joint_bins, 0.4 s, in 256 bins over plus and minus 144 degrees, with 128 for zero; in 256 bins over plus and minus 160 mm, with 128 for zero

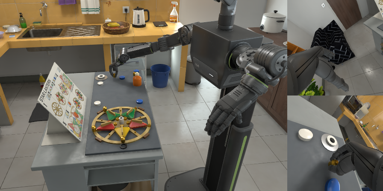R joints -7 62 3 59 46 -40 36, 376 -716 45, 0 -1 -100, 60 -80 0, 13, tips 12 25 104, 20 47 105, 4 53 105, -9 36 47, -18 35 43. L joints 56 119 -39 124 105 -61 16, 358 430 426, 0 0 -100, -100 0 0, 81, tips 13 10 103, 18 -89 104, 3 -90 105, -11 -90 102, -24 -88 86. Torso joints 852. Base. Camera 740 825 830, -31 -80 -52, -93 36 0

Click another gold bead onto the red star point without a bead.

106 127 143 152 128 128 125 0 128 128 128 128 128 128 128 128 128 128 128 128 128 128 128 128 128 128 128 128 128 128 255 128 128 128 128 128 128 128 128 128 128 128 128 128 128 128 128 128 128 128
